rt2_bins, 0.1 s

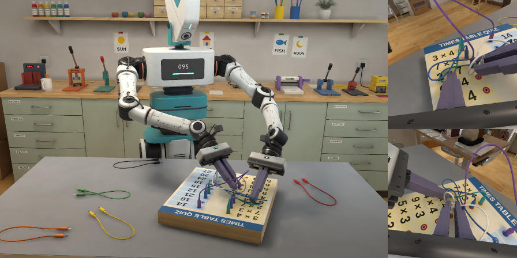R 702 54 96, 75 32 -58, 39 -92 0, 10. L 747 101 67, 53 -58 -62, -74 -68 0, 0. Base. Camera 1744 -385 660, -92 25 -30, 26 97 1

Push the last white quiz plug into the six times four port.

0 128 128 124 128 128 128 255 128 128 128 128 128 128 255 128 128 128
